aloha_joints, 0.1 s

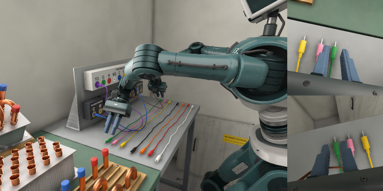R joints 96 23 -122 77 -101 93 -37, 535 -277 895, 0 -62 -79, -100 0 0, 22. L joints 96 24 -122 77 -101 94 -37, 532 279 895, 0 62 -78, 100 -1 -1, 22. Torso joints 393. Base. Camera 118 815 1253, 42 -86 -30, -89 -45 2
[1.679, 0.418, -2.125, 1.351, -1.767, 1.635, -0.645, 0.20, 1.678, 0.409, -2.123, 1.336, -1.760, 1.631, -0.643, 0.20, 0.393, 0.000, 0.000, 0.000]

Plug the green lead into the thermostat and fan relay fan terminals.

[1.644, 0.368, -2.158, 1.306, -1.797, 1.656, -0.614, 0.20, 1.644, 0.363, -2.154, 1.292, -1.787, 1.647, -0.627, 0.20, 0.393, 0.000, 0.000, 0.000]
